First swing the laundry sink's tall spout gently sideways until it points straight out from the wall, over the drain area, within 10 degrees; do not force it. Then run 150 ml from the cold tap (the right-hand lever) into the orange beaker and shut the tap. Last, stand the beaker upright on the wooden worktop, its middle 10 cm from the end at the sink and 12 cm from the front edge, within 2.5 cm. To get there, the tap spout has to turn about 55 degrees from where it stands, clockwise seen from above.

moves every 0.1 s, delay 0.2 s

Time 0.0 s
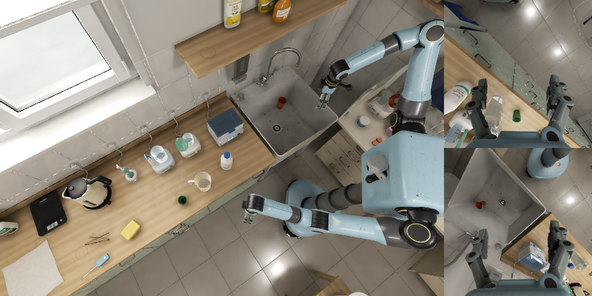C568 R629758422500600501479501402104e699664432 L533801282500600500479500402104e607768267

hold
R500500503
R500500508501500501496
R499502518503500502500 L501499500
R498503529504500503491 L501499500
R497505540505501503500
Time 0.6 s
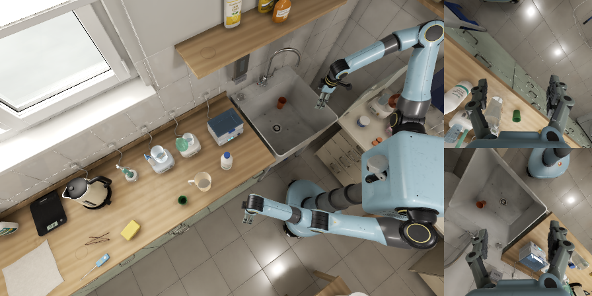C568 R629758424499600501479501402102e700665434 L533801282501600500479500402104e607768267

R497507549507502504495
R497508554509503505500
R497509555509503506495
R497508555509503506500
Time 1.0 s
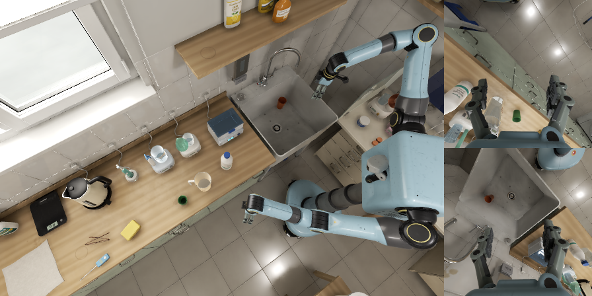C568 R628760441494599509477507403090e706678443 L533801282501600500479500402104e607768267

R496508555509503506495
R496508556510503505500
R497508556510502505495
R497507556510502505500e502566507
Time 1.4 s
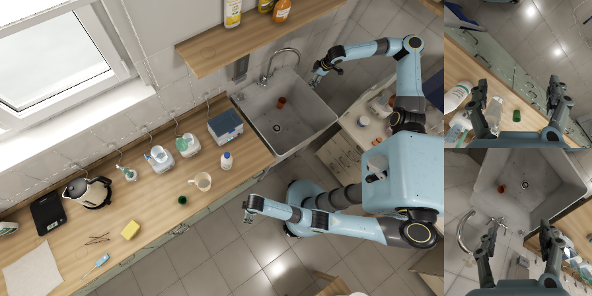C568 R626764464487597520473516405080e713701452 L533801282501600500479500402104e607768267

R496509555510503505495e499552503
R495509556511504505500e492546500
R494508555511504505495
R492508554510504505500
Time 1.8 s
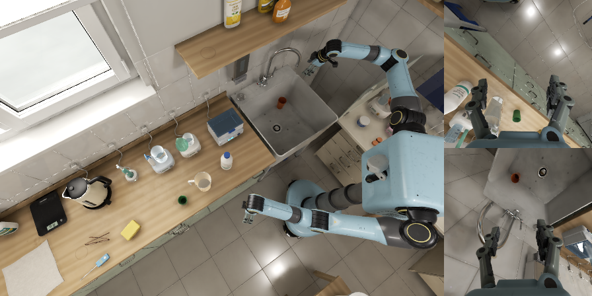C568 R626767487481593532468525409070e714723454 L533801282500600500479500402104e607768267

R491506555510505504497
R492506551510505504500
R493505544509504503500
R495503534508503502500
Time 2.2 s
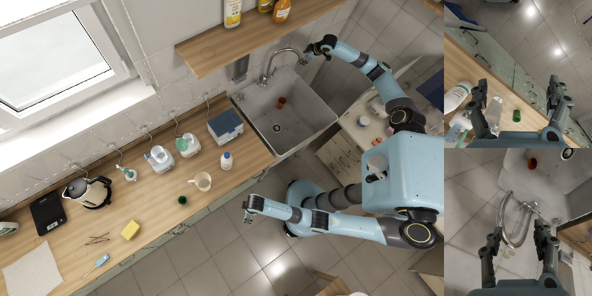C568 R623771509478587544461533414062e707742453 L533801282500600500479500402104e607768267

R497502522506502501500
R499500512
R500499505
hold
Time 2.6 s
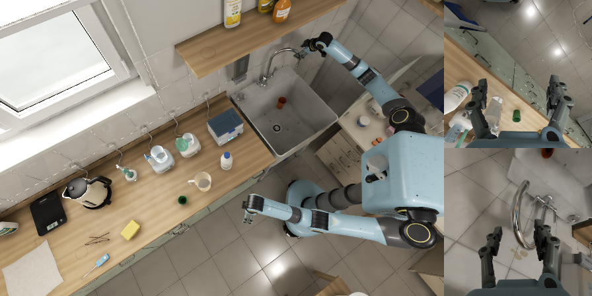C568 R622773521478583552457539419062e698749450 L533801282500600500479500402104e607768267

hold
hold
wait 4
R500503502500500500495
R499509505500501500488
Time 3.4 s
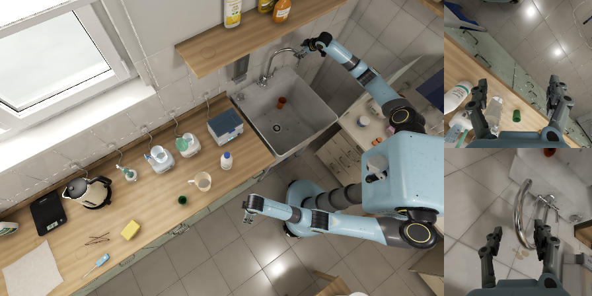C568 R622772522478582553457540419062e697750450 L533801282501600500479500402104e607768267

R497518510500501501500
R495523512500501501497
R496520511500501501500
R497514507500501501495
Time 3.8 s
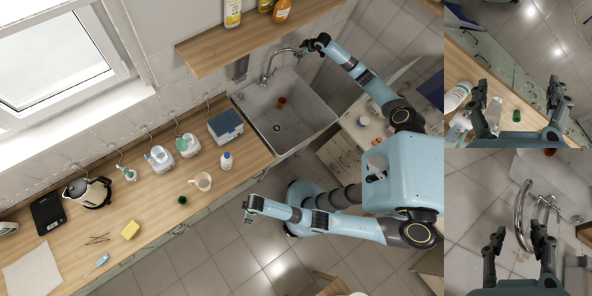C568 R621776524478582553456540419050e695752449 L533801282500600500479500402104e607768267

R499506501500502501500
R500501496500503501487
R500499489500504502500
R499500484499506504491
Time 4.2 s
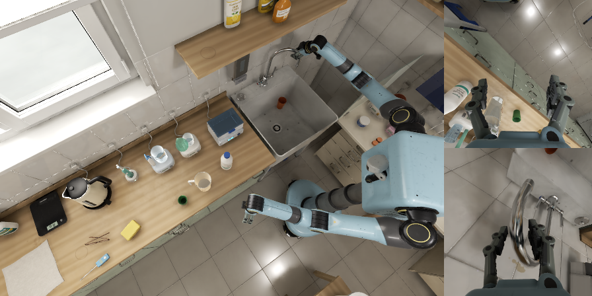C568 R620783527478582553454539420042e692754448 L533801282501600500479500402104e607768267

R496500478497508506500
R494500474496510507500
R491500472496511507500
R490500473497511507500
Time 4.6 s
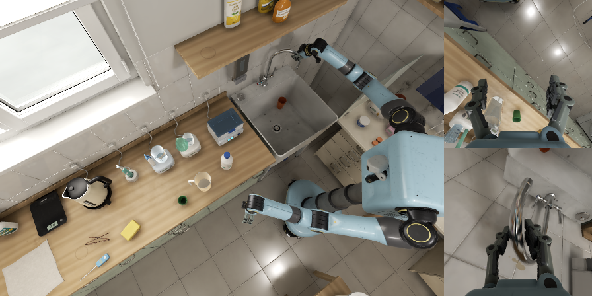C568 R619782522478582554446536424027e695755448 L533801282501600500479500402104e607768267

R487500474497511507500
R485500475496511508500
R483499475496512508500
R482499477496512508500
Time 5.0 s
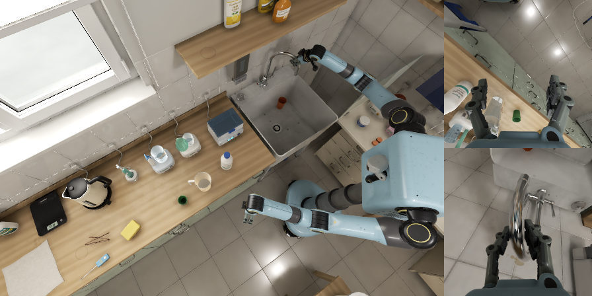C568 R615782511478581554432527432027e696758447 L533801282501600500479500402104e607768267

R480499479497511507500
R480499481497510507500
R482499484497509506500
R485499488497508505500
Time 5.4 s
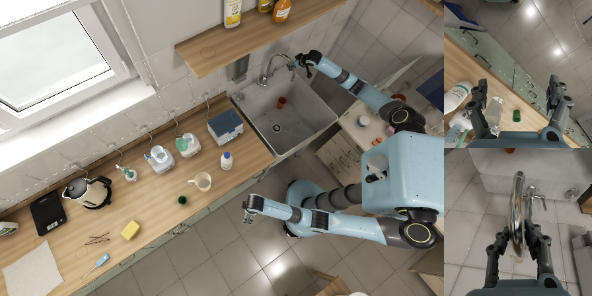C568 R608783502478582553419515443027e689764443 L533801282500600500479500402104e607768267

R489499492498506504500
R494500495
R498500498500501501500
hold
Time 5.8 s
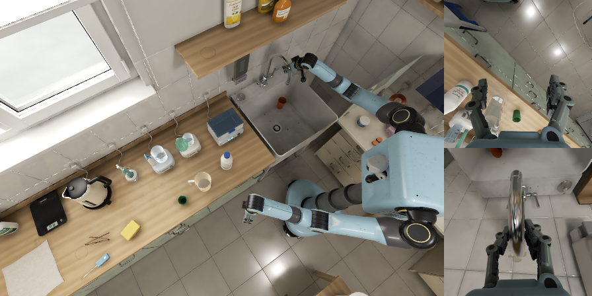C568 R601782496478582553412507452027e681767439 L533801282500600500479500402104e607768267

hold
R501495497500500500524
R503490493500500500532
R507481486
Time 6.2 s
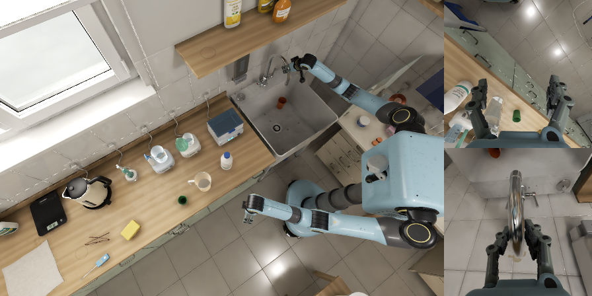C568 R601783496478582553412507453027e680768438 L533801282501600500479500402104e607768267

R513475481500500500530
R522470484498499500500
R531471493495498499510
R536477512492497498500
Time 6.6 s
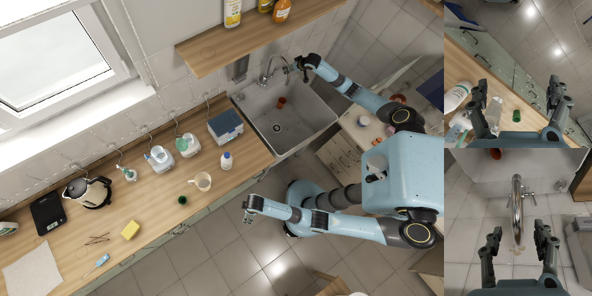C568 R604775490478582553412506453066e683766440 L533801282501600500479500402104e607768267

R536485530489497497507
R533498541488497497500
R529512543488497498505
R523528539491498498500 L500500500
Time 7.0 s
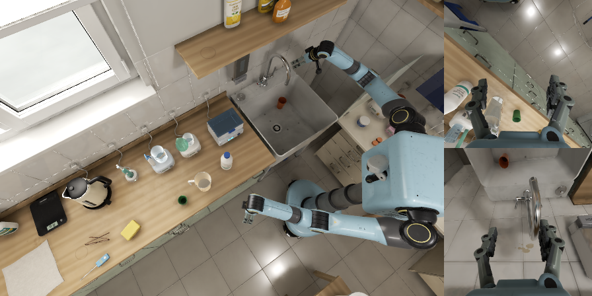C568 R617766496478588543414503449079e697752450 L533801282501600500479500402104e607768267

R518539533494499499505
R512549525497499499500
R508553519499499500504
R505556513
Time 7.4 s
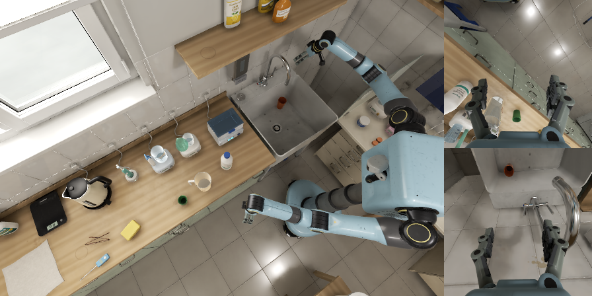C568 R626778511479593531415498447088e703745452 L533801282501600500479500402104e607768267

R503556510502500501504
R501557509504500502500
R501557509504500502504
R501557508504500502500
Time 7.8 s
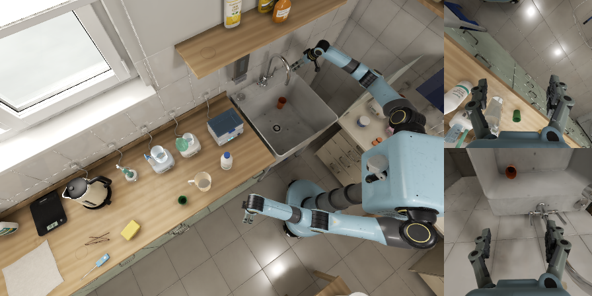C568 R628801517478592531416498446097e702753449 L533801282501600500479500402104e607768267

R501556508505500502500
R502551506505500502500
R503544504505500501503
R502531502
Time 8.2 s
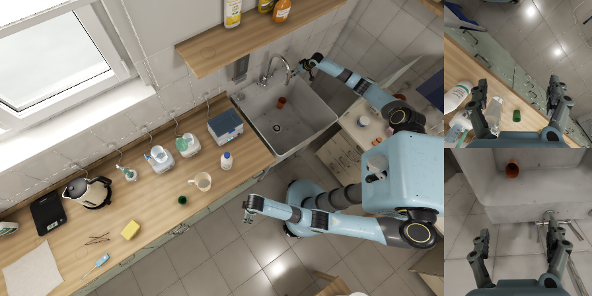C568 R629824521476590536416499446101e699763445 L533801282500600500479500402104e607768267

R501520500
R500508500
R500503499501500501500
hold
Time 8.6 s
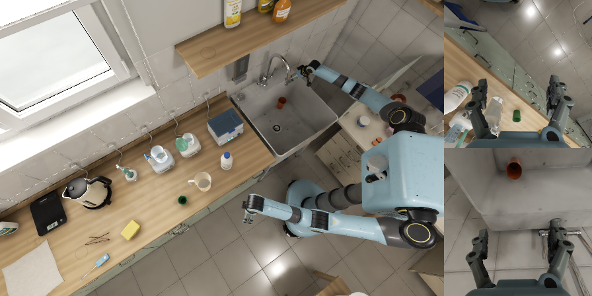C568 R631835522475589539416500446104e696769441 L533801282500600500479500402104e607768267

hold
hold
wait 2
R500501500 L500502500
R500505500e499506500 L500506500e500506500
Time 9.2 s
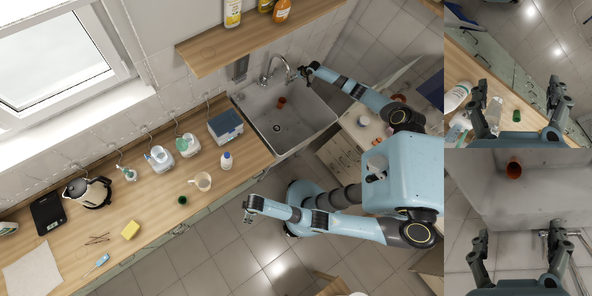C568 R630836522474588540416500446104e696769441 L533801282501600500479500402104e607768267

R500511500e499512500 L501511500e500512500
R500516500e500517500 L501516500e500518500
R500520500e500520500 L500519500e500520500
R501524500e499523499 L500524499e500523500
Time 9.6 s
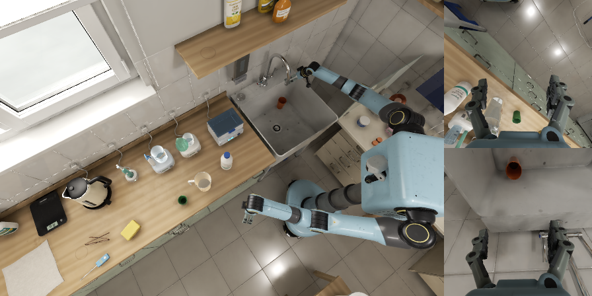C568 R630838522474588540416500446104e696771441 L533804282501600500479500402104e607771267

R501528499e497524498 L500528499e501525500
R500525500e498523499 L500526500e501524500
R500522499e500523500 L500522500e500523500
R501520500e501522501 L501520500e499523500
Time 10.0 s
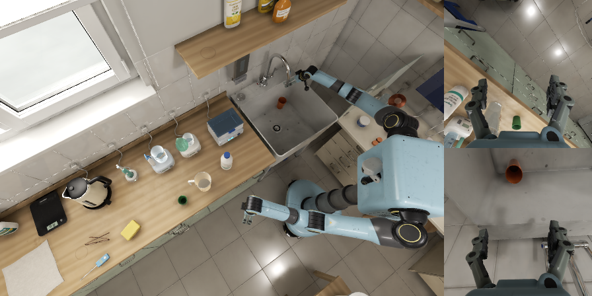C568 R631848522475588540416500446104e695780440 L533813282501600500479500402104e607779267

R501521500e500522500 L501521499e500523500
R500520500e500521500 L501521499e500522500
R500520499e501521500 L500520500e499521500
R501519499e501521501 L500519500e499521500
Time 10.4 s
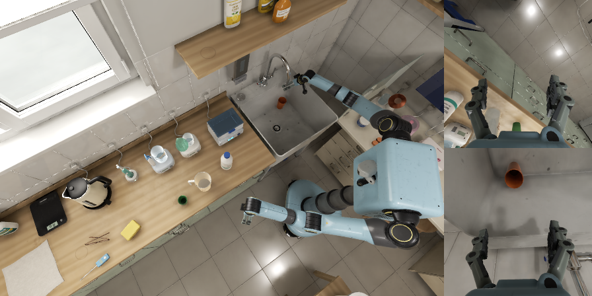C568 R631857522475588540416500446104e695789440 L533823282501600500479500402104e607789267

R501521500500500499500e500521500 L500521500e499522500
R500521500e500522501 L500521500e499523500
R500523500e500523501 L500523500e499525500
R501523500e502523501 L500523500e499525500
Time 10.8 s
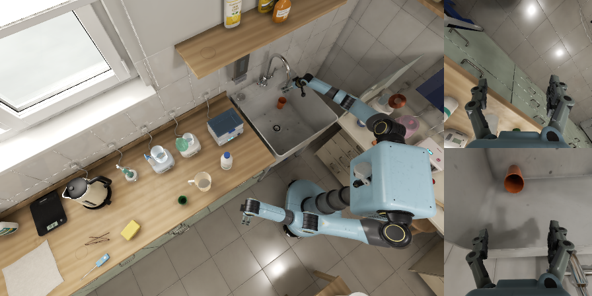C568 R631865522475588540416500446104e696797440 L533831282500600500479500402104e607798267

R501522500e502522501 L501523500e499524500
R500521500e501522501 L501524500e499524500
R500520500e502521501 L500524499500500499500e499524500
R500523500e501523501 L501528499e499525500
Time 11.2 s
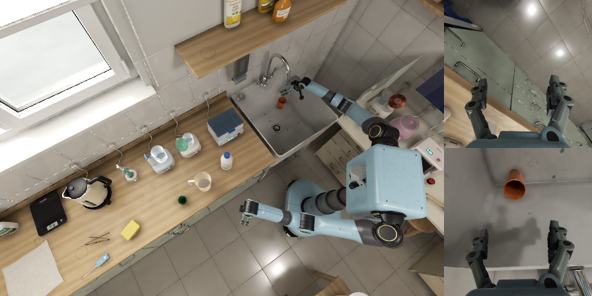C568 R631875522475588540416500446104e696807441 L533841282501600500479500402104e607808267

R501523500e501522501 L501528499500500499500e499525500
R500522500e501522501 L501529500500500499500e500525500
R500521500e502521501 L501528500500500499500e499524501
R500521499e502521502 L501527500499500499500e499524501
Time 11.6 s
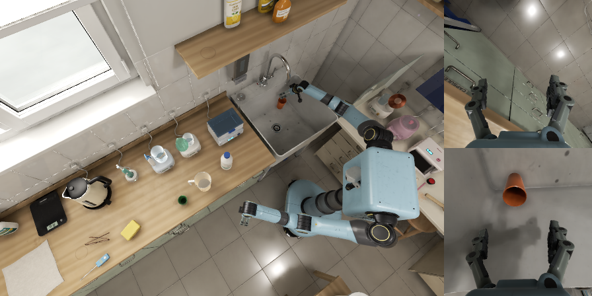C568 R631884522475588540416500446104e696816441 L533852282502600500479500402104e607818267

R501521499e502521502 L501527500499500499500e499525501
R501520500e503521502 L501527500500500499500e499525500
R501521500e502521502 L501529499500500498500e499526499
R500519500e503520503 L501527499e498526500
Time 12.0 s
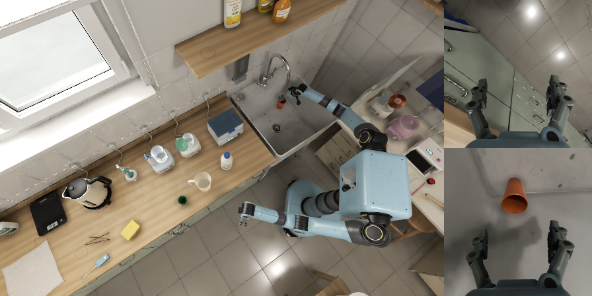C568 R631893522475588540416501446104e697824442 L534863282503600499479500402104e606828267

R500516500e505518504 L501522499e498525500
R500510500e504513503 L501515500500500499500e499518500
R500505500 L501508500
R500501500500500501500
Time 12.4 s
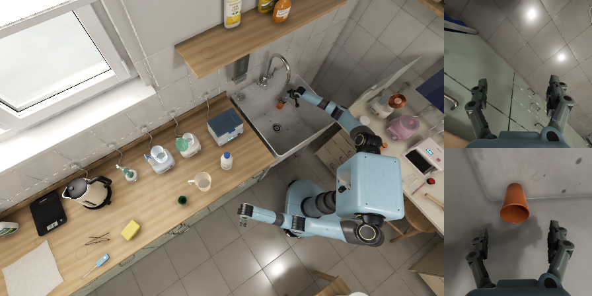C568 R631901522475588540416501446104e698833443 L534874282505600499479500402104e606839267

hold
hold
R500500500
hold
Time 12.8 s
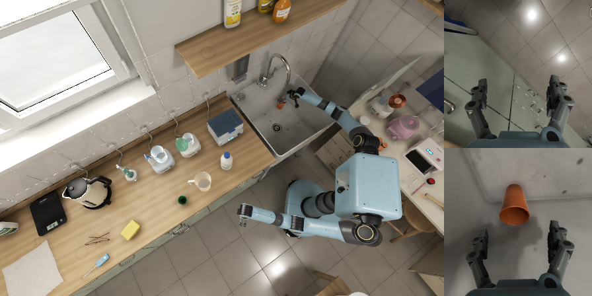C568 R630902522474588540416500446104e699834443 L534876282506600499479500402104e605840267

hold
R503503499
R506508499
R506515500
R503520503
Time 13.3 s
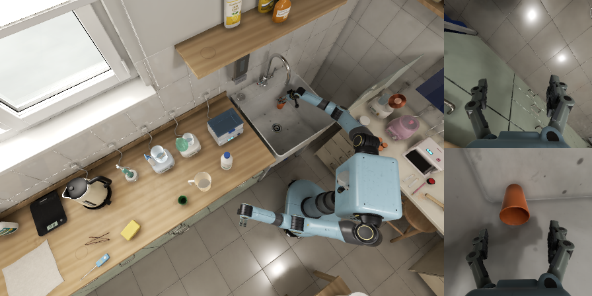C568 R631902522475588540416500446104e699834443 L534876282506600499479500402104e605840267

R499523505
R497523506
R495522506
R494521506
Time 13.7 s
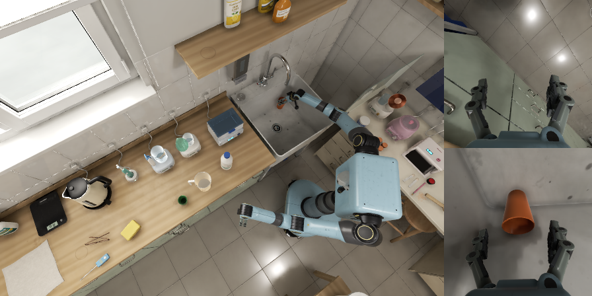C568 R632910523474588539416500446104e695837441 L534876282506600499479500402104e605840267

R495517506
R496512504
R498506502
hold
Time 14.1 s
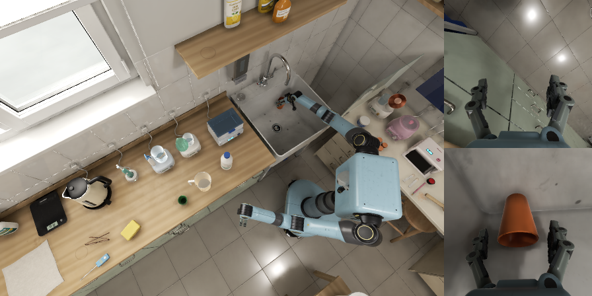C568 R631919525474588539416499446104e681838439 L534876282506600499479500402104e605841267

hold
R500500500500500499460
R500500500500500499460
R500499500500500500460
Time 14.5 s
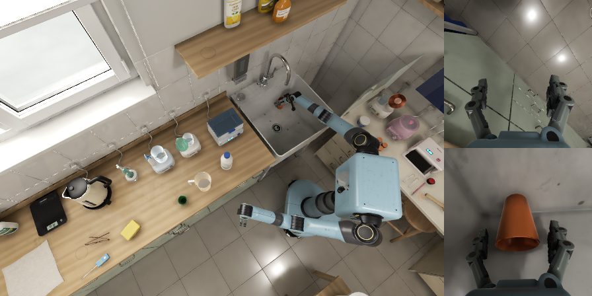C568 R630920526475588540416500446104e677836439 L534876282506600499479500402104e605840267

hold
hold
hold
hold
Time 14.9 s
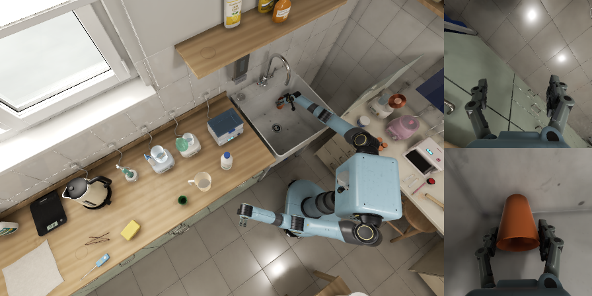C568 R630920526475588539416500446073e676836439 L534876282506600499479500402104e605840267

hold
hold
R500500499
hold
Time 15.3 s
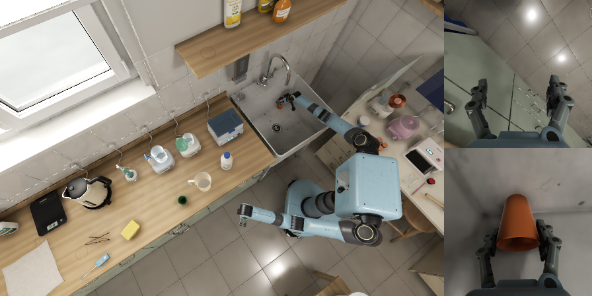C568 R630920526475588539416500446068e676836439 L534876282506600499479500402104e605840267

hold
hold
R501499499500499500500
R502498498500497500500
R503496497501495500500
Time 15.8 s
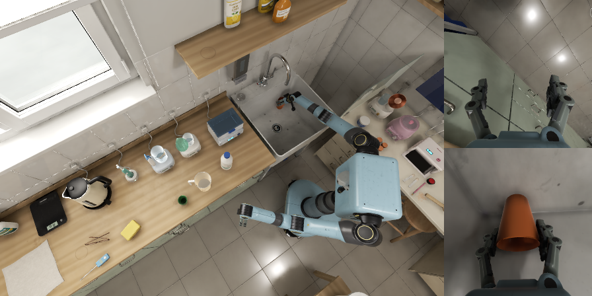C568 R630920526475588540416500446068e676836439 L534876282506600499479500402104e605840267

R504494496500494501500
R503495495500495501500
R502495497500496501500
R501498497500498500500
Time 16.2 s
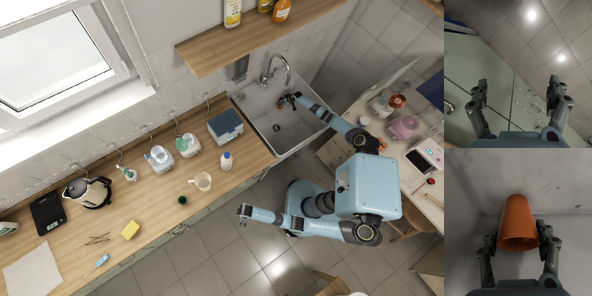C568 R631919525473588538419501442068e683838439 L534876282506600499479500402104e605840267

hold
hold
hold
R500497501 L500497500
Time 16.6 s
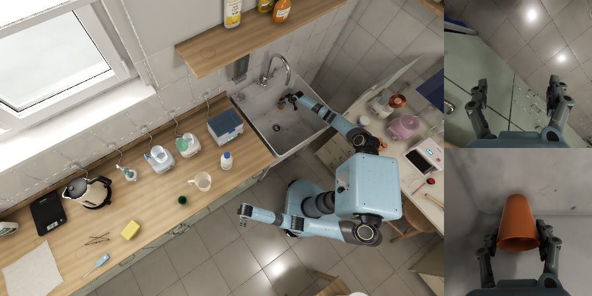C568 R631918524471588537421500439068e686839439 L534876282506600499479500402104e605840267

R500490501e498492500 L500491500e501492500
R499481500e498482500 L500482500500500501500e501482500
R500473500e499476499 L500474499e501474500
R500471499e503475500 L501471499e500472500
R500473500e503476500 L500473500e500473500
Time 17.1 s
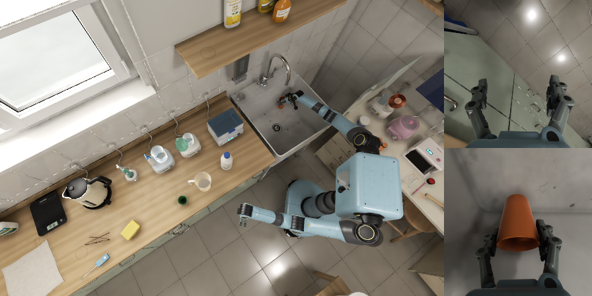C568 R631914524471588537421500439068e686836439 L534872282506600499479500402104e605837267

R500477500e499477499 L500477500e501475500
R500479500e497477499 L501480500e501476500
R500479499e497477499 L501480499e501476500
R500479499e497477499 L501480500e501475500
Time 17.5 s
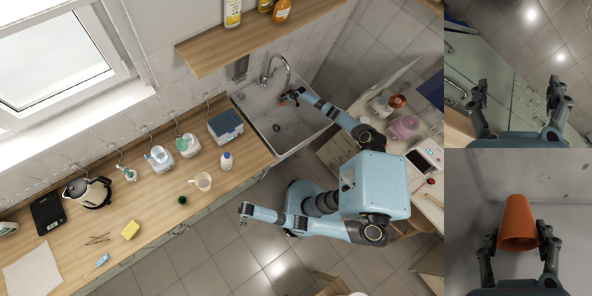C568 R631904524471588537421500439068e687826439 L534862282505600499479500402104e605826267

R501483500e492476498 L501483499e501476500
R501491500e490482498 L501491500e501484500
hold
hold
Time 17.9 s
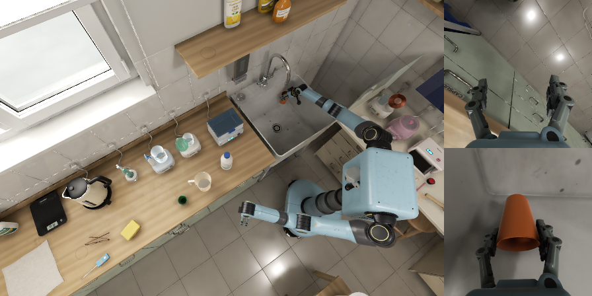C568 R631896524471588537421500439068e685816438 L534854282506600499479500402104e606816267

L500499500500500500500
hold
hold
R499502496500499500500
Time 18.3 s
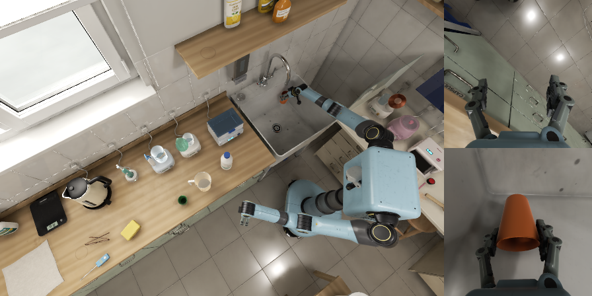C568 R631896524471588537421500439068e683814438 L534854282506600499479500402104e606815267

R497506490
R493513481500497500500
R489518473500496501500
R482523465499495501500
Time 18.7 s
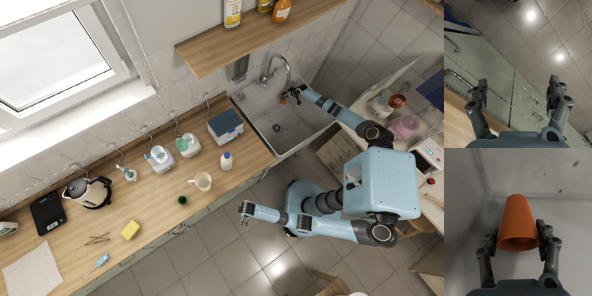C568 R631897522471588537421500438068e684816438 L534853282506600499479500402104e606815267

R475524461500495500500
R469522460500494500500
R467520460500494500500 L500500499
R467518460500495501500
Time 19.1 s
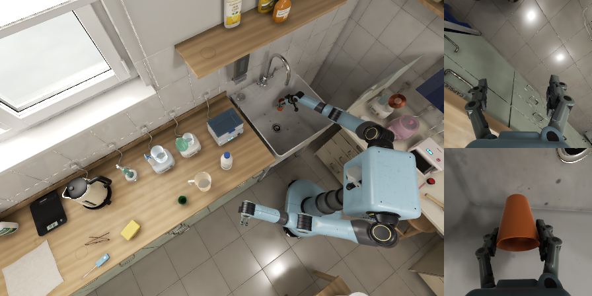C568 R624906510469588535426500433068e686823432 L534853282506600499479500402104e606815267

R469517461500495501500
R476516468500496500500
R483514476500497500500
R490513487
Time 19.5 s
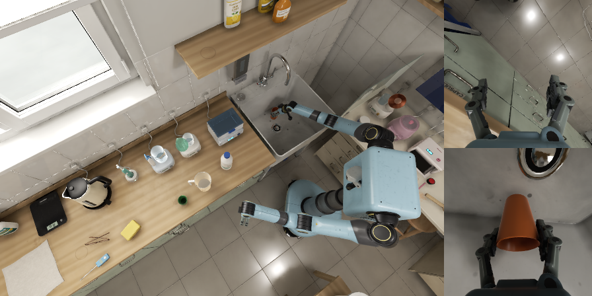C568 R610914494466588533431500428068e680829424 L534853282506600499479500402104e606815267

R496510495
R500505500
hold
hold
